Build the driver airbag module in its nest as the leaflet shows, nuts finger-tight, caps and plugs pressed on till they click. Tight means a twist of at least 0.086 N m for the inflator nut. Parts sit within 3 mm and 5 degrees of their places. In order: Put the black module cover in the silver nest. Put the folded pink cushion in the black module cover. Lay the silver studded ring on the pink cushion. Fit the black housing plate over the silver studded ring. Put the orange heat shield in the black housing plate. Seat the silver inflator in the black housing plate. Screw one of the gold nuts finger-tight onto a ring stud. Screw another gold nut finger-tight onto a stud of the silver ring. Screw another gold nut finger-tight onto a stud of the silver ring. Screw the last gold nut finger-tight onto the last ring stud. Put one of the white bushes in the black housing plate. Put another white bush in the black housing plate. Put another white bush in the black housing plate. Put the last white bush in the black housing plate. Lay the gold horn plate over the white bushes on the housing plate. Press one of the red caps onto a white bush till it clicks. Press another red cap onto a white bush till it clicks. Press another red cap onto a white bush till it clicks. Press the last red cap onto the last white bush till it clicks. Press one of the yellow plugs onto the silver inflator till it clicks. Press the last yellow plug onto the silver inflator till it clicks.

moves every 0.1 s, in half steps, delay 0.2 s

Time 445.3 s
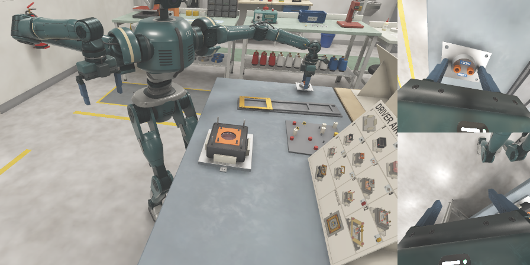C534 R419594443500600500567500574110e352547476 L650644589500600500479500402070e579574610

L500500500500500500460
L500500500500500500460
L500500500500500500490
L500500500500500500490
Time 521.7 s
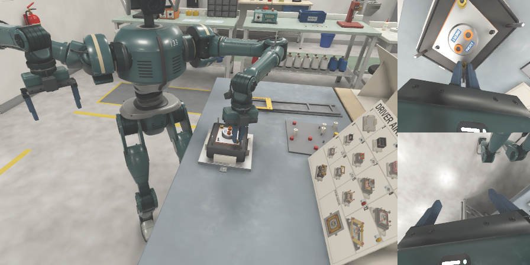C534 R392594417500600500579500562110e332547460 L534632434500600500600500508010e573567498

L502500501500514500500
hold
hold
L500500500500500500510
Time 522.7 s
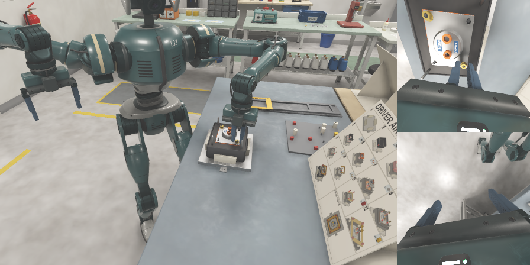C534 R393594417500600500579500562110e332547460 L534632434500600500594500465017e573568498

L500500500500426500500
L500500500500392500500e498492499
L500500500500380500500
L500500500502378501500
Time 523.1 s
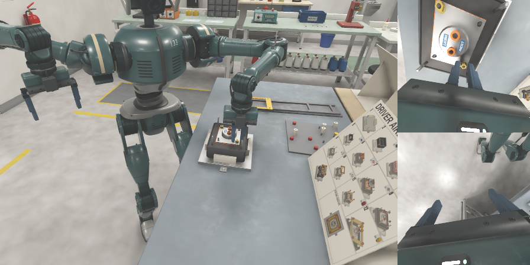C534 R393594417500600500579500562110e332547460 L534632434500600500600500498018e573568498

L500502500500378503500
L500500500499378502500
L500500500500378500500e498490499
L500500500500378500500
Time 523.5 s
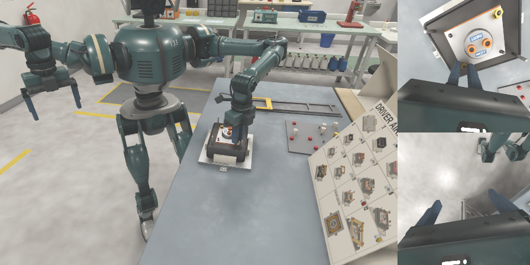C534 R392594417500600500579500562110e332547460 L534632434500600500566500575018e573567498

L500500500499380502500
L500500500499378502500
L500500500500378503500
L500500500502380501500e498492499
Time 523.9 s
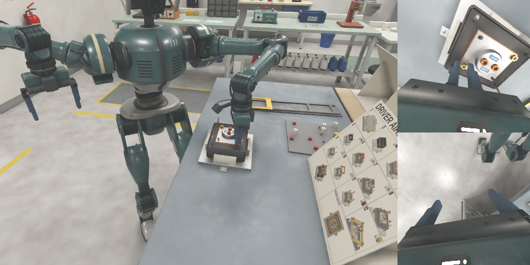C534 R392594417500600500579500562110e332547460 L534632434500600500485500599018e572566498

L500500500500378500500
L500500500500378500500
L500500500499378502500
L500500500499378502500e498492499
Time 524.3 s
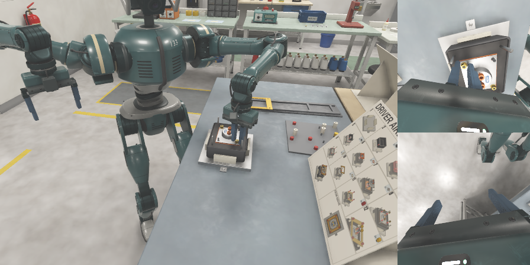C534 R392594417500600500579500562110e332547460 L534632434500600500415500552018e572565498

L500500500502380501500
L500500500502378501500
L500500500500378500500
L500500500500378500500e497488498
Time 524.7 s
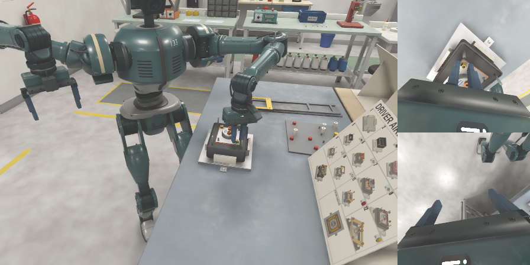C534 R392594417500600500579500562110e332547460 L534632434500600500405500469018e572564498

L500500500499380502500
L500498500499378502500
L500500500502378501500
L498500499502404501500
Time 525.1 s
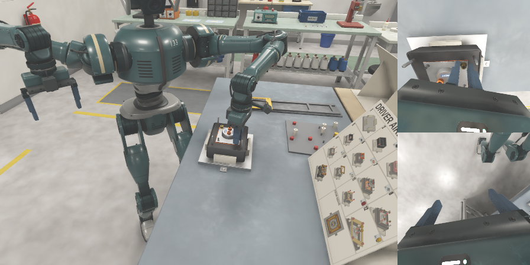C534 R392594417500600500579500562110e332547460 L534633434500600500463500407018e572562498

L498500499500452500500
hold
hold
hold
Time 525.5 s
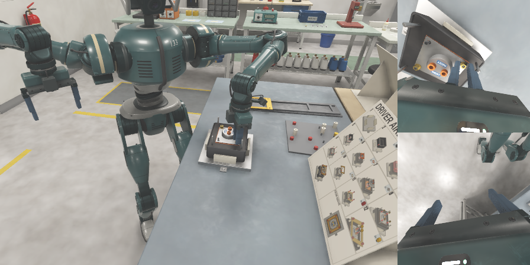C534 R392594417500600500579500562110e332547460 L534632434500600500517500401018e572562498

hold
L500500500500500500482
hold
hold
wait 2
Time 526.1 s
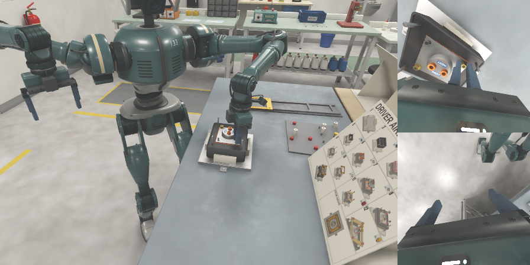C534 R392594417500600500579500562110e332547460 L534632434500600500517500401011e572562498

hold
L500500500500526500500
L500500500500572500500
L500500500500608500500e500500500
L500500500500620500500
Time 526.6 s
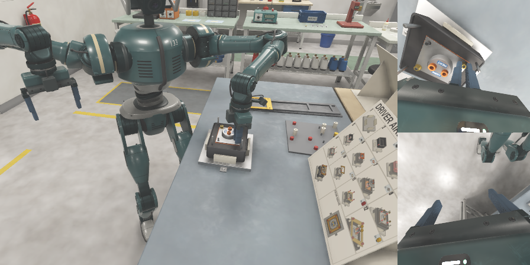C534 R392594417500600500579500562110e332547460 L534632434500600500511500401010e572562498

L500500500498622499500
L500500500498622499500
L500500500498620499500
L500500500498620499500
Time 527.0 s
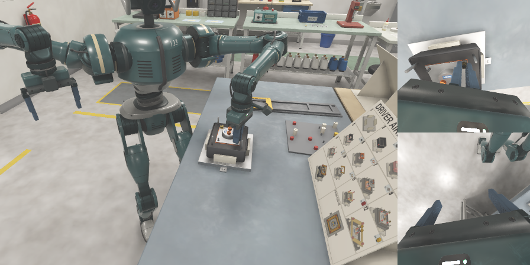C534 R392594417500600500579500562110e332547460 L534632434500600500435500424010e572563498

L500500500498622499500e500500500
L500500500501622498500
L500500500501620498500
L500500500500622500500
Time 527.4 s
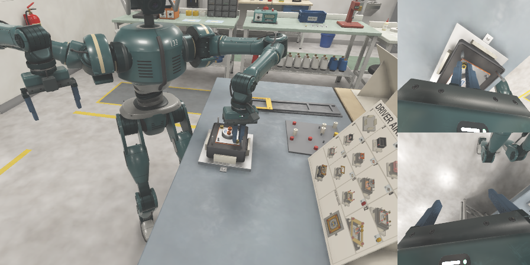C534 R393594417500600500579500562110e332547460 L534632434500600500400500501010e572564498

L500500500498622499500
L500500500498622499500e500502500
L500500500500622500500
L500500500500622500500
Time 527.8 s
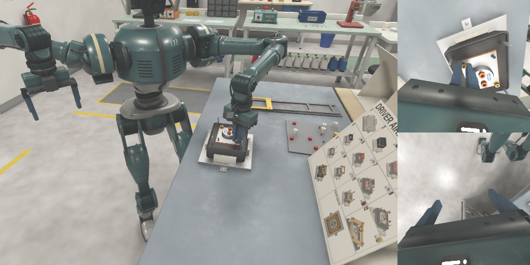C534 R393594417500600500579500562110e332547460 L534632434500600500436500577010e572566498

L500500500500620500500
L500500500500622497500e500500500
L500500500500622497500
L500500500498622499500
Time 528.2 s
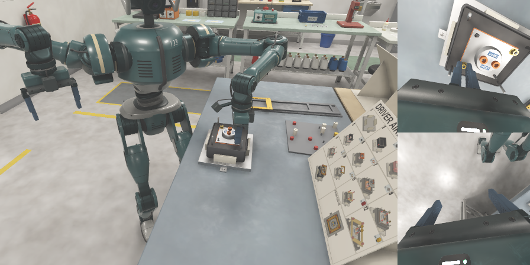C534 R393594417500600500579500562110e332547460 L534633434500600500507500600010e573567498

L500500500500622500500
L500500500501622498500e500498500
L500500500501620498500
L500500500501620498500
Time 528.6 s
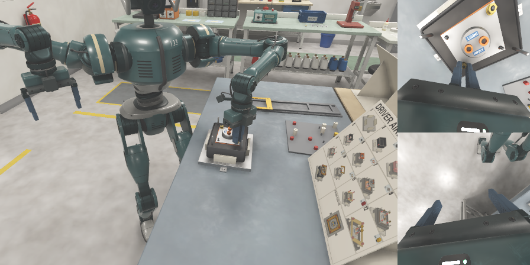C534 R392594417500600500579500562110e332547460 L534633434500600500587500549010e573568498

L500500500500596500500
L500500500500550500500
hold
hold
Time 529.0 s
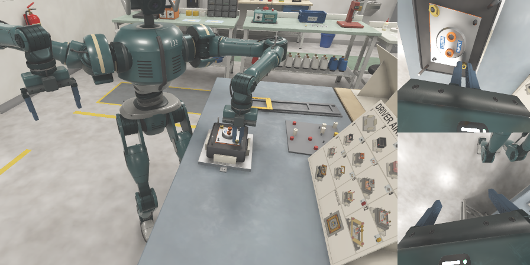C534 R393594417500600500579500562110e332547460 L534633434500600500596500471010e573568498

hold
hold
L500500503
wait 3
L500500503500500500510
L500500503500500500508
hold
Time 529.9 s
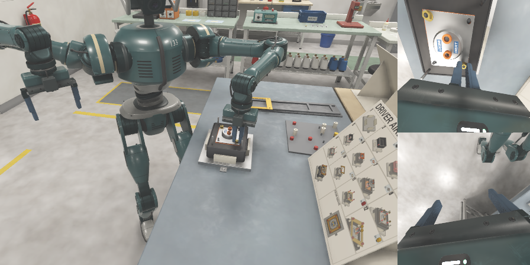C534 R392594417500600500579500562110e332547460 L534633434500600500594500466010e573568498

hold
L498500499500474500500
L498500499500428500500
L500500500500394500500e498490499
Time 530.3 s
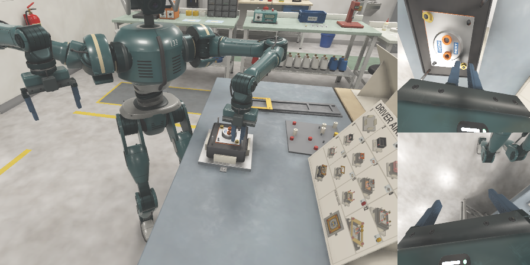C534 R393594417500600500579500562110e332547460 L534633434500600500594500466018e573568499

L500500500500380500500
L500500500500378500500
L500500500500378503500
L500500500500376503500
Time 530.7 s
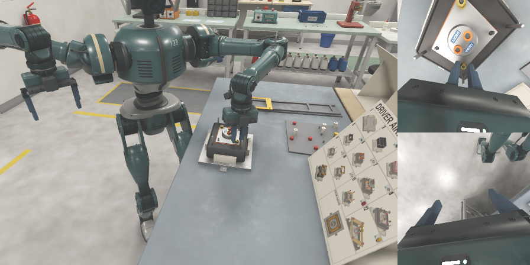C534 R392594417500600500579500562110e332547460 L534633434500600500595500530018e573567498

L500500500499380502500e498492499
L500500500500380500500
L500500500500380500500
L500500500500380500500
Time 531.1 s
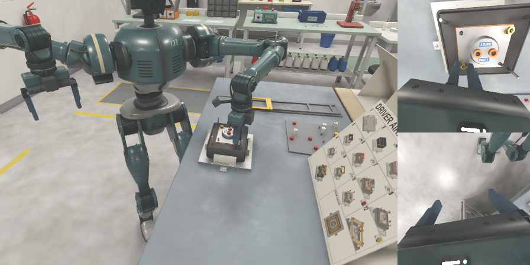C534 R393594417500600500579500562110e332547460 L534633434500600500538500592018e573567498

L500500500499380502500
L500500500499378502500e500492503
L500500500500378503500
L500500500502378501500
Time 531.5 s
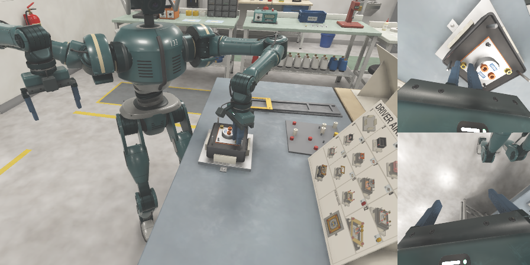C534 R393594417500600500579500562110e332547460 L534633434500600500454500589018e573566498

L500500500500378500500
L500500500500378500500e498492499
L500498500499378502500
L500500500499378502500
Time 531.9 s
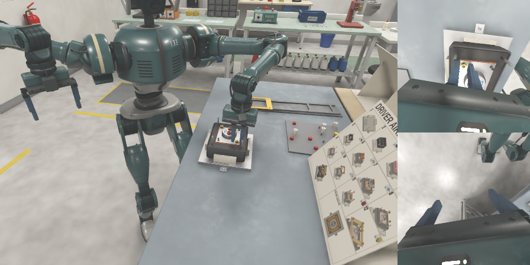C534 R392594417500600500579500562110e332547460 L534633434500600500403500522018e572565498

L500500500502378501500
L500500500502378501500e498492499
L500500500500380500500
L500500500500380500500
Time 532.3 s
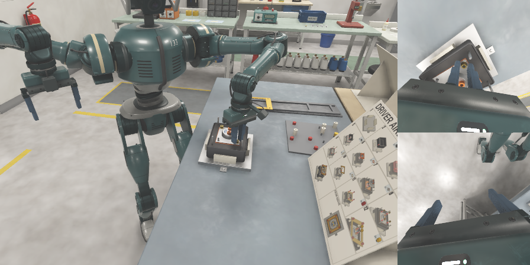C534 R393594417500600500579500562110e332547460 L534633434500600500421500439018e572564498

L500500500502378501500e497488498
L500500500500404503500
L498500499500450500500
hold
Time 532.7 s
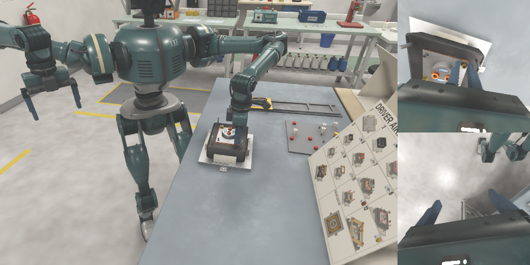C534 R393594417500600500579500562110e332547460 L534633434500600500495500400018e572562498

L500500500
hold
hold
L500500500500500500482
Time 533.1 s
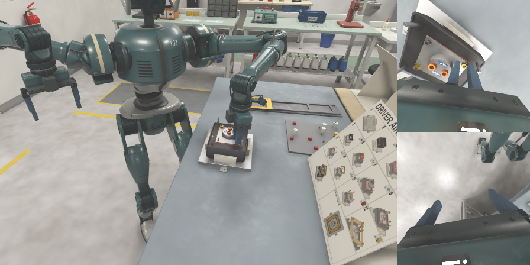C534 R392594417500600500579500562110e332547460 L534633434500600500517500401018e572561498

hold
hold
hold
hold
hold
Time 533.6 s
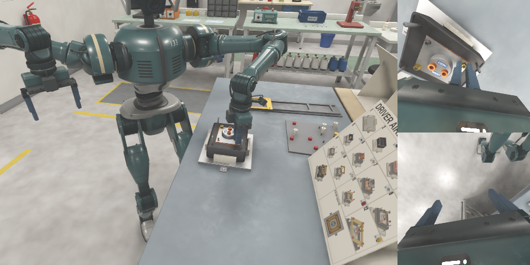C534 R392594417500600500579500562110e332547460 L534633434500600500517500401010e572561498

L499500502500526500500
L500500500500572500500
L500500500500608500500
L500500500500620500500
L500500500498622499500
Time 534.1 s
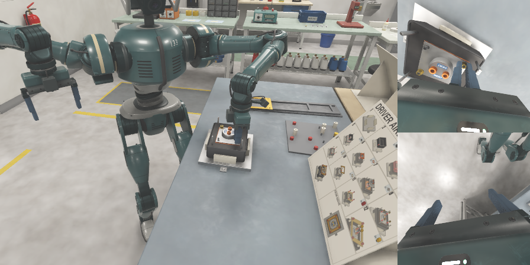C534 R393594417500600500579500562110e332547460 L534633434500600500495500400010e572562498

L500500500498620499500e500500500
L500500500498622499500
L500500500501622498500
L500500500501620498500
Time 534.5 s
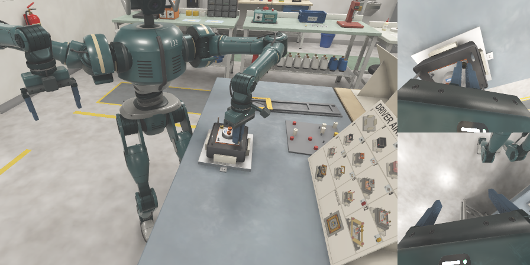C534 R393594417500600500579500562110e332547460 L534633434500600500421500439010e572564498

L500500500498622499500
L500500500498622499500e500502500
L500500500500622500500
L500500500500622500500
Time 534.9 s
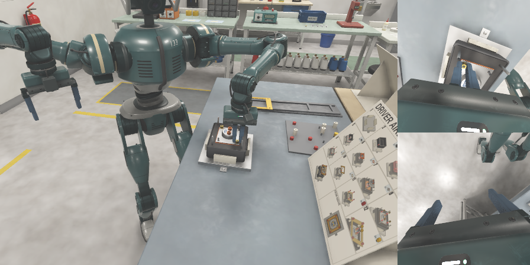C534 R393594417500600500579500562110e332547460 L534633434500600500402500522010e572565498

L500500500500622500500
L500500500500620500500e500500500
L500500500498622499500
L500500500500624497500
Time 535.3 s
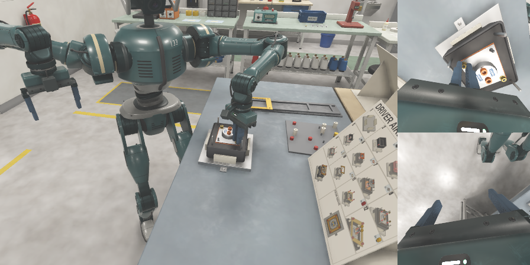C534 R393594417500600500579500562110e332547460 L534633434500600500454500589010e573566498

L499500502500622497500
L499500502501622498500
L499500502500620500500e500502500
L499500502500622500500
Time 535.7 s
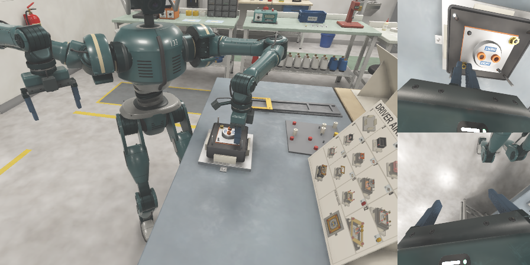C534 R392594417500600500579500562110e332547460 L534633434501600500539500592010e573567498

L499500502501622498500
L499500502501622498500
L499500502501622498500e500498500
L500500503501594498500
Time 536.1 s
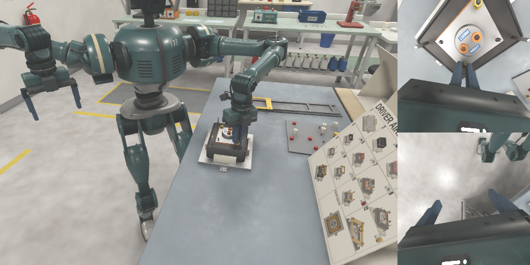C534 R393594417500600500579500562110e332547460 L534633434500600500595500530010e573568498

L502500501501548498500
L502500501500514500500
L502500501500502500500
hold
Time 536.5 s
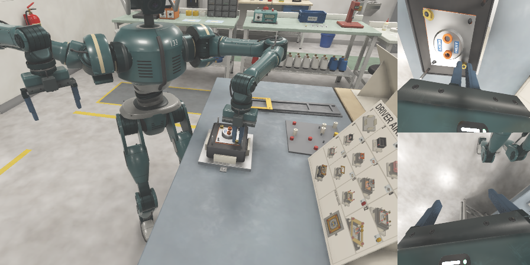C534 R392594417500600500579500562110e332547460 L534633434500600500594500466010e573568498

hold
L502500501500500500510
L502500501500500500508
hold
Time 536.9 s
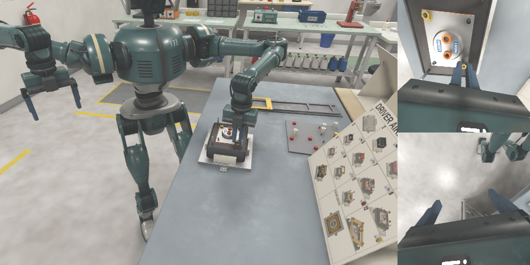C534 R392594417500600500579500562110e332547460 L534633434500600500594500465010e573568498

hold
L498500499500472500500
L498500499500426500500
L500500500500392500500
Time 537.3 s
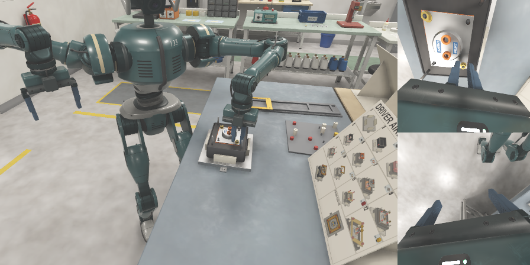C534 R393594417500600500579500562110e332547460 L534633434500600500594500466018e573568499

L500500500502382501500e500496500
L500500500502380501500
L500500500500378500500
L500500500499378502500e500494503
